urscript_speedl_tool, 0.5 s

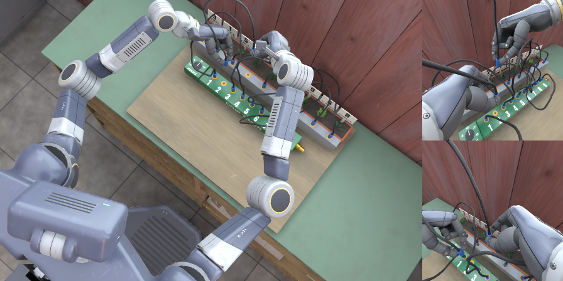R 134 1109 592, -53 82 23, 40 0 92, 0, tips 15 36 124, 16 58 125, 7 45 63, -10 43 56, -22 42 51. L 47 1147 582, 33 81 -47, -82 0 -57, 2, tips 16 -35 124, 16 -58 126, 7 -45 62, -10 -43 56, -22 -42 51. Base. Camera 1363, 1 96 28, 100 -1 0

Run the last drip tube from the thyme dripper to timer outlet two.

speedl(in_tool([-0.115, -0.001, 0.162, 0.00, 0.00, 0.00]), a=5) # right
rq_move(255) # right
set_thumb([-0.004, -0.015, 0.007]) # right
set_index([-0.003, 0.016, 0.007]) # right
set_middle([0.000, 0.000, 0.000]) # right
set_ring([0.000, 0.000, 0.000]) # right
set_little([0.000, 0.000, 0.000]) # right
speedl(in_tool([-0.108, 0.001, 0.153, 0.00, 0.00, 0.00]), a=5) # left
rq_move(255) # left
set_thumb([0.000, 0.000, 0.000]) # left
set_index([0.000, 0.000, 0.000]) # left
set_middle([0.000, 0.000, 0.002]) # left
set_ring([-0.001, 0.000, 0.002]) # left
set_little([0.000, 0.000, 0.000]) # left
set_base([0.000, 0.000, 0.000])
